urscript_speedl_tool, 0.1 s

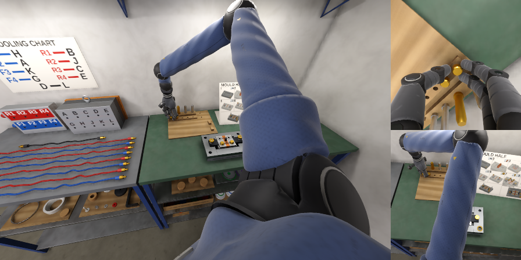R -181 565 819, 0 99 11, -74 -7 67, 18, tips 0 -22 178, 15 19 179, -15 17 179. Base. Head -44 40. Camera 609, 0 65 76, 100 0 0

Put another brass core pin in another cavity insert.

speedl(in_tool([0.000, 0.000, 0.000, 0.00, 0.00, 0.00]), a=5)
rq_move(253)
set_thumb([0.000, 0.030, 0.004])
set_index([0.000, 0.000, 0.000])
set_middle([0.000, 0.000, 0.000])
set_base([0.000, 0.000, 0.00])
set_head([0.00, 0.00])
